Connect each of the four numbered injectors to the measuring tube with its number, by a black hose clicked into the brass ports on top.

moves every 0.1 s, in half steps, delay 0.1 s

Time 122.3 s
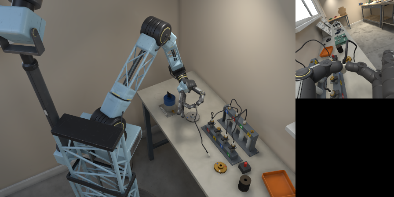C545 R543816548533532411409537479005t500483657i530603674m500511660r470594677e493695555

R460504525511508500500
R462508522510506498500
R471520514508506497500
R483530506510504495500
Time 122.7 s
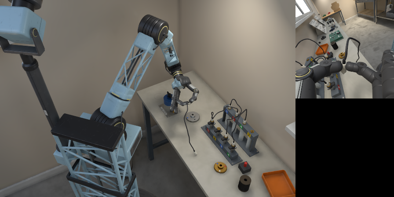C545 R534817554529539413409539487005t500483657i530603674m500511660r470594677e490693555

R500538494508502494500
R508538488505502494500
R510524490
R506510497501500499500
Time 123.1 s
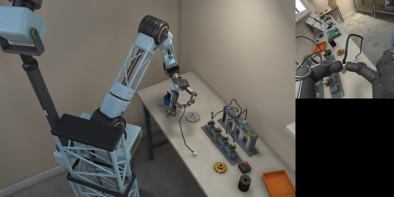C545 R533824553529542414410543491005t500483657i530603674m500511660r470594677e491695557

hold
hold
hold
hold
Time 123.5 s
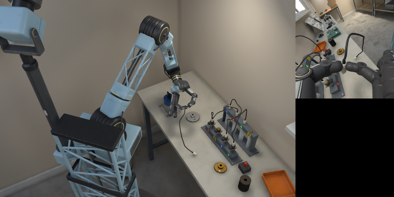C545 R533825553529543414410544491005t500483657i530603674m500511660r470594677e492696557

R518510478504500496500
R534522458507498493500
R545524444508496491500
R548518444505494491500e518496478
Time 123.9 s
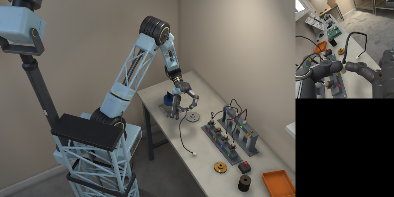C545 R537827549530544415412546492005t500483657i530603674m500511660r470594677e493696556

R549508442503490489500e515494478
R552504442501486487500
R555498445500484489500
R558496450497484489500
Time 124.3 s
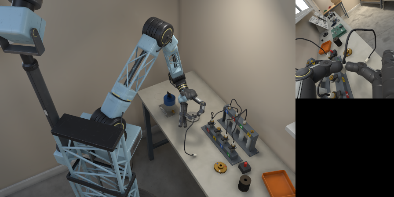C545 R547830537539543419416553488005t500483657i530603674m500511660r470594677e496695552

R564496461493482493500
R567496476490480496500
R568496490487480499500
R566496500484480502500
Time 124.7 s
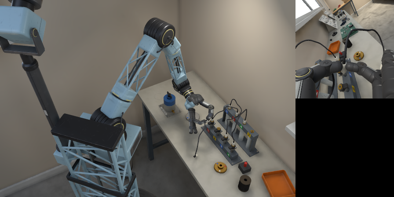C545 R560829529550537422421556476005t500483657i530603674m500511660r470594677e498696550

R564498508483482506500
R560502515480482509500
R553504520479484513500
R546506521479484513500e520526511
